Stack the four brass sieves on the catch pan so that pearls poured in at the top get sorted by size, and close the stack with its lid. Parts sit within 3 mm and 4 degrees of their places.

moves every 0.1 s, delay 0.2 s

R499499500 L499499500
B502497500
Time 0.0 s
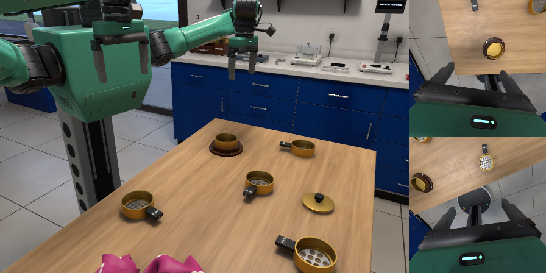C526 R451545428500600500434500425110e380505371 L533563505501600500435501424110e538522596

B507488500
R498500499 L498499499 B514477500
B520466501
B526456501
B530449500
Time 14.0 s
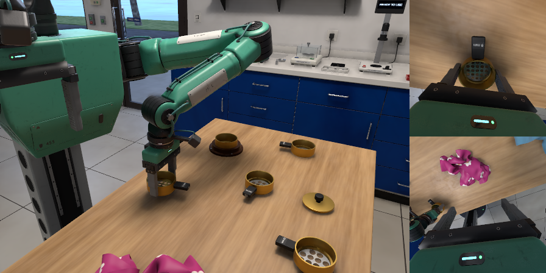C526 R443545339500600500435500424110e359514307 L474618418500600500458500409080e536530477

L529476540500495500500e499492570
L532481544500495500500e495500577
L534485545500495499500e490508579
L534488545501495499500e485513577
L534491545501494500500e479518575
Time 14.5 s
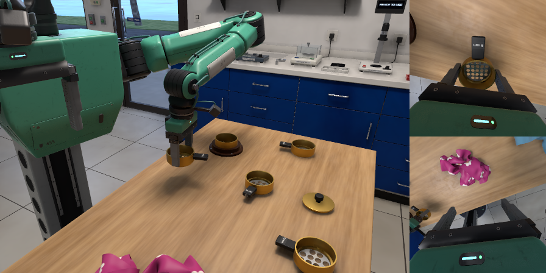C526 R443545339500600500435500424110e359514307 L487605437499600499467499406080e535525509

L534492545500494500500e472521573
L534493545500495499500
L535495546501495499500
L535496545501495499500
L532497542501494500500
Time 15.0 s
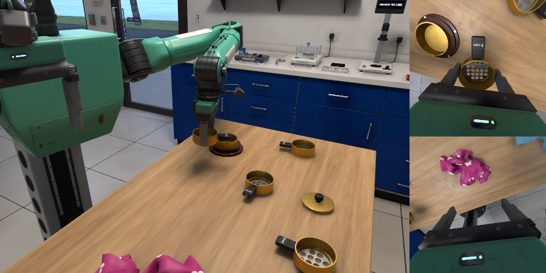C526 R443545339500600500435500424110e359514307 L505601460500600499476499403080e523535549

L528498537500494499500
L522500529501495499500
L516501522501495499500
L510500513
L506499507500498500500
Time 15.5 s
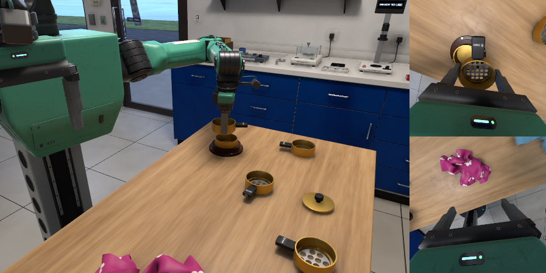C526 R443545339500600500435500424110e359514307 L519601480500600499485499401080e505551571

hold
hold
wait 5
L498498499
L497498499
hold
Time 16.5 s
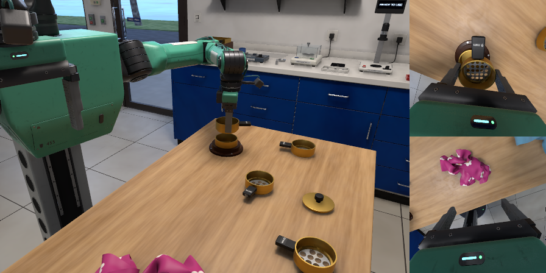C526 R443545339500600500435500424110e359514307 L522602482499600499488499401080e502553573

hold
hold
L499503505501500499500
L500508509
L500512511
L500515510
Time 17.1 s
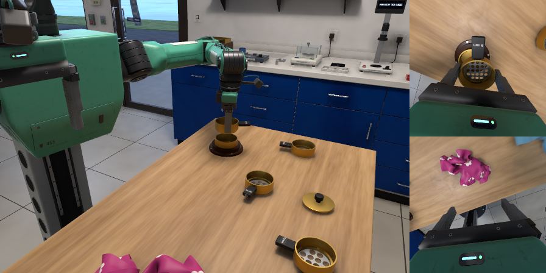C526 R443545339500600500435500424110e359514307 L521602483500600500488500401080e502553574

L499515506
L499513503
L498510501
L499507500
L499505500
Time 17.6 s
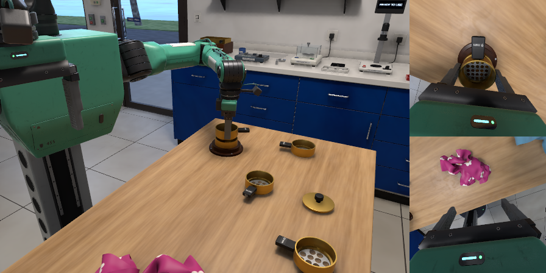C526 R443545339500600500435500424110e359514307 L522610487500600500488500401080e498555576

L499504500
hold
hold
L498500500500499499510
L498499500500499499516
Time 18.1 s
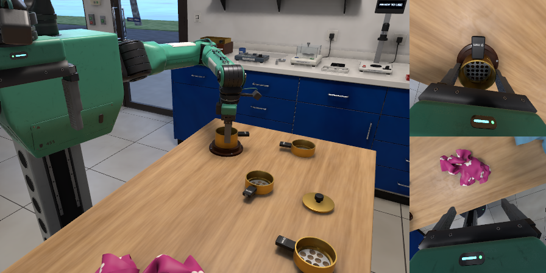C526 R443545339500600500435500424110e359514307 L522613487500600500488500401080e498555576

hold
L499497500500500500514
L499489500
L500480498
L503476488500497500500
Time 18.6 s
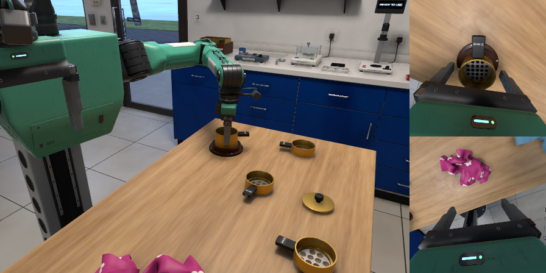C526 R443545339500600500435500424110e359514307 L521613487500600501489501401110e498555576

L507476474500493500500
L512482460500490500500
L515489450500488500500e544464455
L516496446500488500500e544462446
L517499446500487500500e538463445
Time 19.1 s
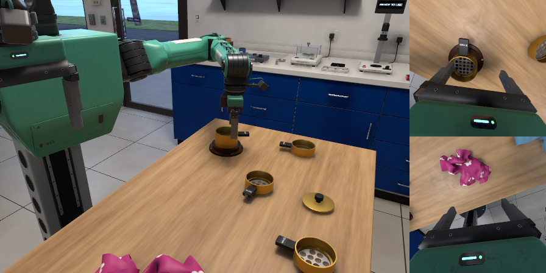C526 R443545339500600500435500424110e359514307 L526603474500600500499500400110e508548568

L516504446499487500500
L516507446499487500500
L516513447499488500500
L515517450499488500500
L513520457499487500500
